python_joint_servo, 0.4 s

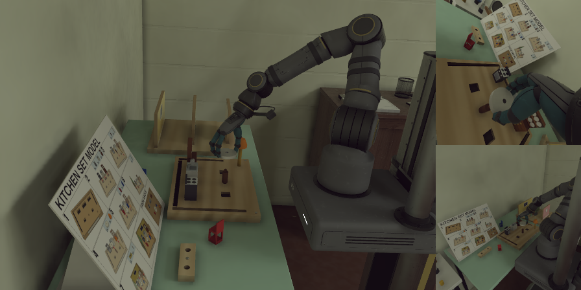R joints 118 38 79 130 -4 30 -72, 354 -159 111, 0 0 -100, 87 50 0, 49, tips 13 9 105, 18 71 106, 3 72 105. Torso joints 541. Base. Camera 449 933 621, -6 -91 -41, -100 3 6
arm.servo_j([2.063, 0.670, 1.383, 2.270, -0.071, 0.530, -1.259])
arm.gripper.move(0.049)
arm.move_thumb(0.013, 0.009, 0.105)
arm.move_index(0.018, 0.071, 0.106)
arm.move_middle(0.003, 0.072, 0.105)
torso.move(0.541)
base.move(0.000, 0.000, 0.000)

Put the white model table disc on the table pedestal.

arm.servo_j([2.030, 0.689, 1.336, 2.278, -0.089, 0.499, -1.267])
arm.gripper.move(0.034)
arm.move_thumb(0.014, 0.023, 0.103)
arm.move_index(0.018, 0.062, 0.105)
arm.move_middle(0.003, 0.066, 0.105)
